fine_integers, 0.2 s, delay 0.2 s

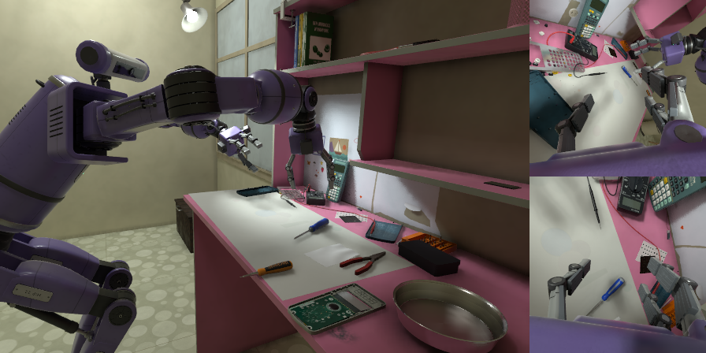R 690 -363 115, 27 11 -96, 82 -55 17, 97. L 632 -74 144, 26 -89 -39, -30 -45 84, 92. Camera 148 -1121 328, 44 87 -21, 89 -45 2
68990,-36305,11550,27002,14694,4584,9663,63161,-7369,14407,19914,-1434,4591,9200

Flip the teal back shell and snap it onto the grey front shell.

66671,-32882,12703,31185,13894,4323,9642,63244,-6454,13901,22174,-800,3856,9199
